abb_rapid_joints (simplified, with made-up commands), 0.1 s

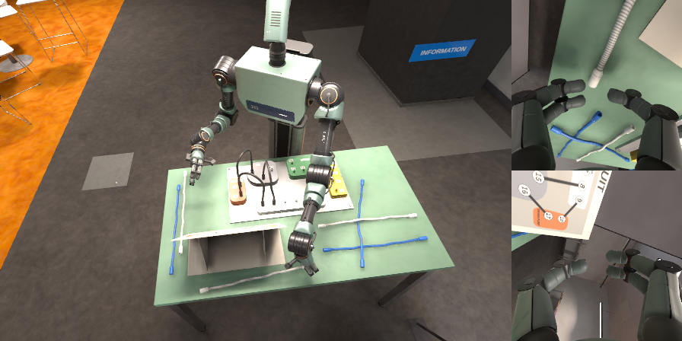R joints -14 11 129 51 -30 -59, 533 -162 284, 90 44 -1, -17 36 92, 23, tips 0 -20 129, 12 19 131, -12 20 131. L joints 37 10 60 -1 -105 50, 569 353 47, -14 13 -98, -55 -84 -3, 27, tips 0 22 129, 12 -22 130, -12 -22 130. Torso joints 750. Base. Camera 1009 389 1188, -55 -30 -78, -43 90 -4
T_ROB_R: MoveAbsJ [-14.3,10.7,128.9,50.9,-30.5,-59.1], v10, fine, tool0;
T_ROB_R: g_MoveTo 22.9;
T_ROB_R: Set_thumb [0.0,-20.4,129.4];
T_ROB_R: Set_index [11.5,19.5,131.0];
T_ROB_R: Set_middle [-11.5,19.7,130.9];
T_ROB_L: MoveAbsJ [37.3,9.7,60.1,-0.8,-105.1,50.3], v10, fine, tool0;
T_ROB_L: g_MoveTo 27.2;
T_ROB_L: Set_thumb [0.0,22.4,129.5];
T_ROB_L: Set_index [11.5,-21.9,130.4];
T_ROB_L: Set_middle [-11.5,-21.9,130.2];
Set_torso [750.0];
Set_base [0.0,0.0,0.0];

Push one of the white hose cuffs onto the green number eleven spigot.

T_ROB_R: MoveAbsJ [-14.2,10.6,128.8,51.0,-30.6,-59.3], v10, fine, tool0;
T_ROB_R: Set_thumb [0.0,-20.3,129.4];
T_ROB_R: Set_index [11.5,19.4,131.0];
T_ROB_R: Set_middle [-11.5,19.8,130.8];
T_ROB_L: MoveAbsJ [38.7,8.6,57.5,-3.8,-104.7,50.9], v150, fine, tool0;
T_ROB_L: Set_thumb [0.0,23.1,129.5];
T_ROB_L: Set_index [11.5,-22.0,130.3];
T_ROB_L: Set_middle [-11.5,-22.0,130.2];
